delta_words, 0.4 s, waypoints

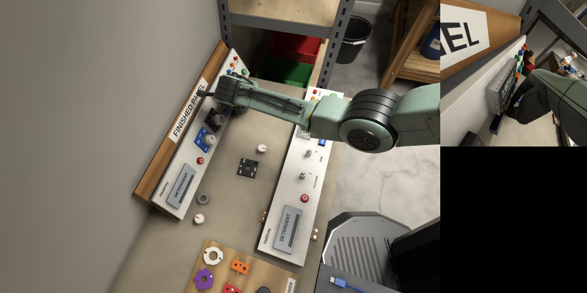R -5 772 616, 0 100 1, 37 -1 93, 0, tips 20 43 148, 21 71 150, 8 52 88, -13 49 77. Camera 1646, -9 85 51, 99 10 0

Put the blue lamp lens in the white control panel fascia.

R right 1 up 13 ccw 1t501510497i501491498m500500494r500500495
